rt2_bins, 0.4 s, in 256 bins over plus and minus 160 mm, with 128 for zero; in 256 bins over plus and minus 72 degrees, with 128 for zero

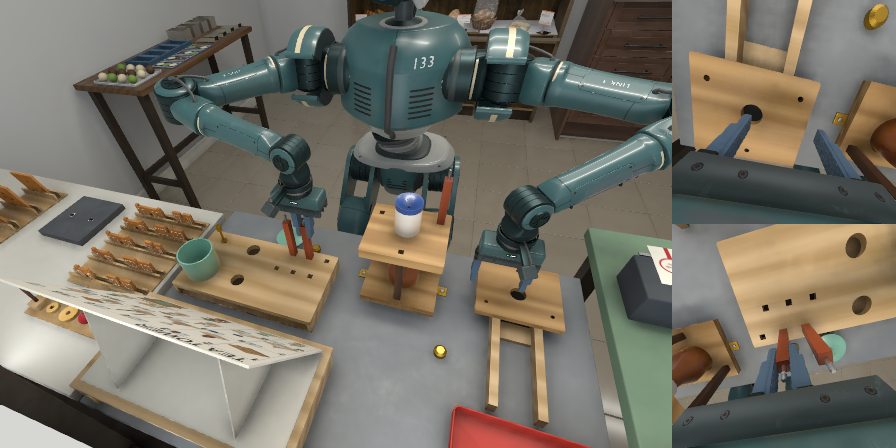R 354 -146 859, 0 0 -100, -1 -100 0, 15. L 328 287 794, 0 0 -100, -2 -100 0, 87. Base. Camera 851 144 1418, -66 -28 -69, -32 94 -7

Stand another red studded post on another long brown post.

0 129 131 151 128 128 128 238 128 128 128 128 128 128 53 128 128 128
